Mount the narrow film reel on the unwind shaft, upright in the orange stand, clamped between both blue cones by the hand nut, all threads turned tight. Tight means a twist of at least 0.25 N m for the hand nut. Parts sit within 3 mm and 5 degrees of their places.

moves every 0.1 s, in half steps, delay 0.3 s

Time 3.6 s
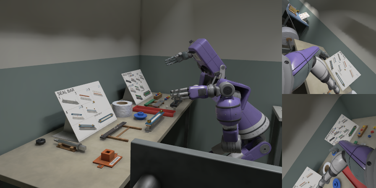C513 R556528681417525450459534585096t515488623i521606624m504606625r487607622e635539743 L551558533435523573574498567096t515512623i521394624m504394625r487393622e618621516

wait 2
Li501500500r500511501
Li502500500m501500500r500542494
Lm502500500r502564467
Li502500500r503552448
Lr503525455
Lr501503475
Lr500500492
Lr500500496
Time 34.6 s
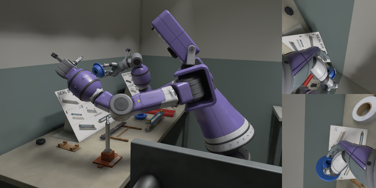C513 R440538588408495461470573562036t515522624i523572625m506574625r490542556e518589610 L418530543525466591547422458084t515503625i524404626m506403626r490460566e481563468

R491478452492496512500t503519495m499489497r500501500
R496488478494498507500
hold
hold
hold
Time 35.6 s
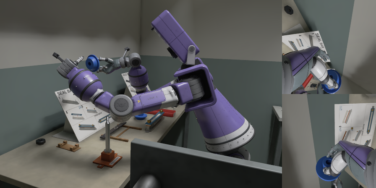C513 R436528568413475457454573550036t516522624i523572625m505574625r490543556e513588595 L420530545524466591547422459083t515502625i524404626m506404626r490460566e481564467

L534498543t500489500i500502500m500505499r500500498
R501500498 L521500529t500501500i500499500m500500499r501500500
L513500520t500494500i500502500m500503500r500500499
L506498510t500506499i500500499m500498500r500500501
Rt501519495
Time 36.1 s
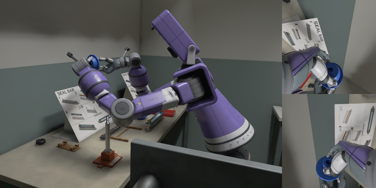C513 R436528568413475457454573550036t516522624i523572625m505574625r490543556e513588595 L429529557521466592548422460075t515497625i524405626m506407625r490460566e483568466

Lt500505499m500498500
Lt500496500i500503500m500505500
Lt500494500i500506500
Lt500494500
Lt500495500i500505500m500501500
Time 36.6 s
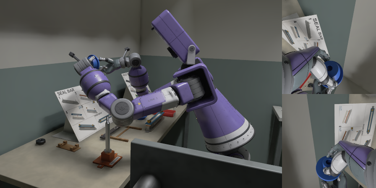C513 R436528568413475457454573550036t515522624i523572625m505574625r490543556e513588595 L431529559522466592548422460077t515499624i524407625m506407625r490460566e483568467

Lt500501500i500506500
Li500506500
Lt500501500i500505500
Lt500494500i500502500m500502500
Lt501484500i500506500m500507500r500500498
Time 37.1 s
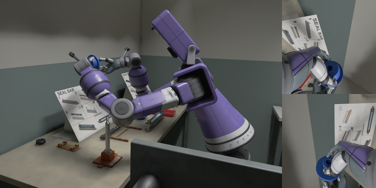C513 R436528568413475457454573550036t515522624i523572625m505574625r490543556e513588595 L430529559522466592548422460067t515495624i524415625m506411625r490460566e483568467

Lt501476498i499510499m500511499r500500497
L502500501t501475498i499512499m500511499
Rt500518495 Lt501475497i499513499m500513498r500500497
Li499514499r500500497
hold
Lr500500497
R500500500t500509498i500496499m500495499
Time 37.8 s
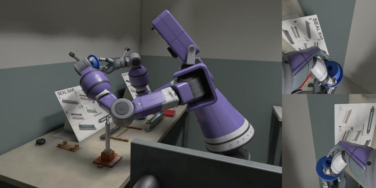C513 R436528568413475457454573550036t515522624i523572625m505574625r490543556e513588595 L431529559521466592548422460062t515492624i524417625m506413625r490460563e483568467

Rt501500500i500500501m500499500
Rt500499500i500501500m500501500 Lr500499498
Rt500499500i500502500m500502500
Rt500498500i500502499m500502500
Rt500497500i500503500m500503500 Lr500499499
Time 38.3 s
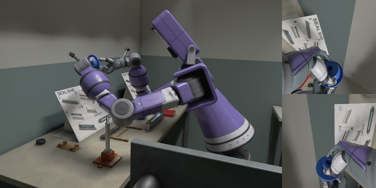C513 R437528568413475457454573550037t515521624i524573625m505574625r490543556e513588595 L431529559522466592548422460062t515492624i524418625m507413625r490460559e483568467

Rt500490500i500507500m500508500r500498504
Rt500489500m501509500r500499505
Rt499489500m501505500r500499505 Lr500499499
Rt499492500m501500500r500499505
Rr500499504
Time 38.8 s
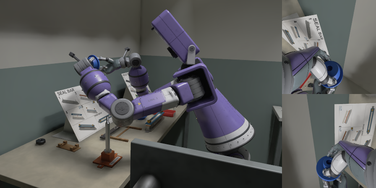C513 R437528568413475457454573550049t516516624i524579625m505581625r490542558e513588595 L431529559522466592548422460062t515492624i524418625m507413625r490458557e483568467

Rr500499504
Rt498499500
hold
Rt498501501
Rt498502501
R500500500
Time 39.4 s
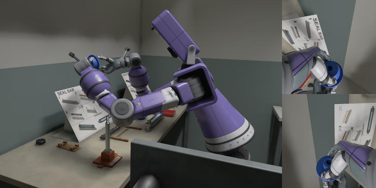C513 R437528568413475457454573550060t516507624i524582625m506583625r490541566e513588595 L431529559522466591548422460062t515492624i524418625m507413625r490457556e483568467

Rt498502500
R503500505t498503500 L497500495
R509498513 L492502483
R520502533505502497500 L499508460497500503500
R532508555512502495500t501501499e514504547 L516518436492502508500
R538520571526500491500e522500570 L533528418488504513500
R538532579540500482500e527494582 L542534410487504515500
